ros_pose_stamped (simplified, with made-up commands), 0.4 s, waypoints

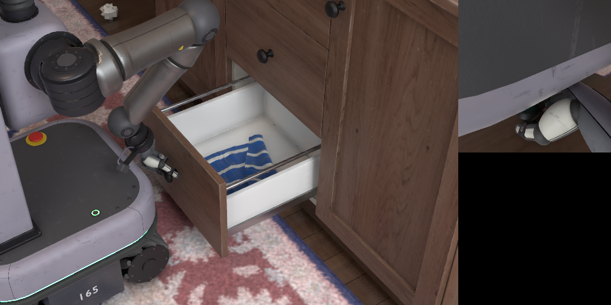R 291 -78 187, 52 -58 -63, 4 75 -66, 20, tips 12 16 104, 13 61 105, 6 37 57, -9 34 52. Camera -325 -1224 1402, 42 62 -66, 82 -58 -2
pose: {position: {x: 0.2907, y: -0.0780, z: 0.1867}, orientation: {x: -0.077, y: 0.899, z: -0.342, w: 0.262}}
gripper: {position: 0.0202}
thumb: {thumb_x: 0.0119, thumb_y: 0.0163, thumb_z: 0.1042}
index: {index_x: 0.0127, index_y: 0.0614, index_z: 0.1052}
middle: {middle_x: 0.0055, middle_y: 0.0368, middle_z: 0.0570}
ring: {ring_x: -0.0088, ring_y: 0.0343, ring_z: 0.0518}

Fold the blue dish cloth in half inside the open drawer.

pose: {position: {x: 0.2772, y: -0.0088, z: 0.2984}, orientation: {x: 0.123, y: 0.932, z: -0.303, w: 0.156}}
gripper: {position: 0.0199}
thumb: {thumb_x: 0.0129, thumb_y: 0.0163, thumb_z: 0.1042}
index: {index_x: 0.0122, index_y: 0.0623, index_z: 0.1053}
middle: {middle_x: 0.0055, middle_y: 0.0362, middle_z: 0.0612}
ring: {ring_x: -0.0088, ring_y: 0.0343, ring_z: 0.0547}
